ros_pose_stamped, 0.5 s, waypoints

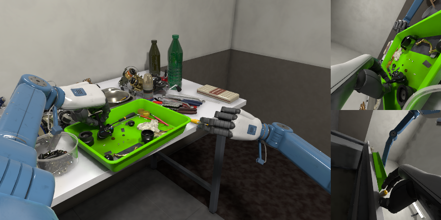R 725 -491 9, 96 27 -4, -21 84 50, 29, tips 21 42 176, 33 92 178, 9 92 178, -14 57 94, -30 55 85. L 958 -166 54, 39 -37 -84, 19 93 -32, 0, tips 24 -54 176, 26 -80 178, 9 -64 89, -14 -61 79, -31 -59 73. Camera 205 203 492, 66 -61 -44, -68 -74 0
right_pose: {position: {x: 0.7254, y: -0.4912, z: 0.0092}, orientation: {x: 0.092, y: 0.716, z: 0.270, w: 0.637}}
right_gripper: {position: 0.0285}
right_thumb: {thumb_x: 0.0215, thumb_y: 0.0419, thumb_z: 0.1763}
right_index: {index_x: 0.0334, index_y: 0.0918, index_z: 0.1777}
right_middle: {middle_x: 0.0087, middle_y: 0.0918, middle_z: 0.1783}
right_ring: {ring_x: -0.0140, ring_y: 0.0572, ring_z: 0.0936}
right_little: {little_x: -0.0303, little_y: 0.0555, little_z: 0.0845}
left_pose: {position: {x: 0.9582, y: -0.1665, z: 0.0538}, orientation: {x: 0.060, y: 0.958, z: -0.181, w: 0.215}}
left_gripper: {position: 0.0000}
left_thumb: {thumb_x: 0.0235, thumb_y: -0.0537, thumb_z: 0.1760}
left_index: {index_x: 0.0261, index_y: -0.0804, index_z: 0.1778}
left_middle: {middle_x: 0.0094, middle_y: -0.0645, middle_z: 0.0894}
left_ring: {ring_x: -0.0143, ring_y: -0.0608, ring_z: 0.0794}
left_little: {little_x: -0.0312, little_y: -0.0594, little_z: 0.0726}

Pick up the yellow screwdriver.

right_pose: {position: {x: 0.7278, y: -0.4905, z: 0.0093}, orientation: {x: 0.091, y: 0.719, z: 0.270, w: 0.634}}
right_gripper: {position: 0.0211}
right_thumb: {thumb_x: 0.0215, thumb_y: 0.0461, thumb_z: 0.1762}
right_index: {index_x: 0.0334, index_y: 0.0878, index_z: 0.1778}
right_middle: {middle_x: 0.0087, middle_y: 0.0871, middle_z: 0.1780}
right_ring: {ring_x: -0.0141, ring_y: 0.0572, ring_z: 0.0937}
right_little: {little_x: -0.0299, little_y: 0.0555, little_z: 0.0847}
left_pose: {position: {x: 0.9584, y: -0.1665, z: 0.0531}, orientation: {x: 0.056, y: 0.958, z: -0.180, w: 0.216}}
left_thumb: {thumb_x: 0.0257, thumb_y: -0.0779, thumb_z: 0.1669}
left_index: {index_x: 0.0268, index_y: -0.0564, index_z: 0.1674}
left_ring: {ring_x: -0.0148, ring_y: -0.0607, ring_z: 0.0792}
left_little: {little_x: -0.0306, little_y: -0.0593, little_z: 0.0728}
